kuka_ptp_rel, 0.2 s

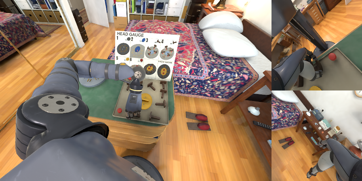R joints 113 43 -93 108 -107 103 -84, 539 -212 294, -1 0 -100, 80 -60 0, 96, tips 15 -12 123, 21 106 124, 4 106 125, -13 107 122, -28 104 102. L joints 53 65 -71 119 107 -91 -101, 302 245 28, 0 0 -100, 88 47 0, 22, tips 15 -21 124, 15 -73 125, 6 -43 72, -10 -40 64, -21 -39 57. Torso joints 596. Base. Camera 109 49 553, 49 41 -77, 64 -77 0

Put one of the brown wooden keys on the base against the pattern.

L: PTP_REL {A1 0.16, A2 0.05, A3 0.14, A4 0.10, A5 0.21, A6 -0.18, A7 0.13}
L: GRIP(7.7)
L: SET_thumb({thumb_x 0.4, thumb_y -1.0, thumb_z -0.4})
L: SET_middle({middle_x 0.0, middle_y -0.1, middle_z -2.8})
L: SET_ring({ring_x 0.1, ring_y 0.1, ring_z -2.7})
L: SET_little({little_x 0.3, little_y -0.8, little_z -1.7})
